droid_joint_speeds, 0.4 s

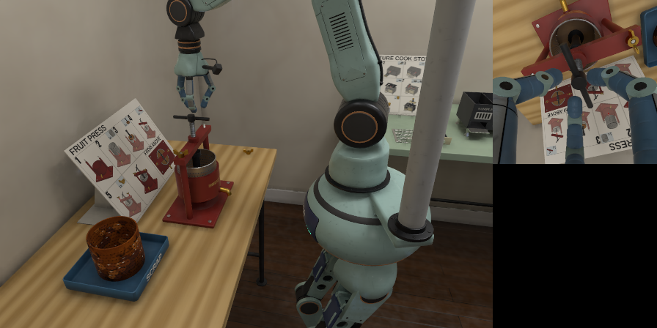R joints 23 11 103 2 63 -48, 416 -173 1150, 1 0 -100, 91 41 1, 31, tips 0 -23 146, 20 11 146, -20 12 147. Torso joints 322. Base. Camera 291 763 1506, -2 -86 -51, -100 3 -2

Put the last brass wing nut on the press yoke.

[0.43, 0.11, 0.11, 0.04, -0.21, -0.52, 0.78, 0.000, 0.000, 0.000, 0.000, 0.000, 0.000, 0.000, 0.000, 0.000, 0.000, 0.000, 0.000, 0.000]
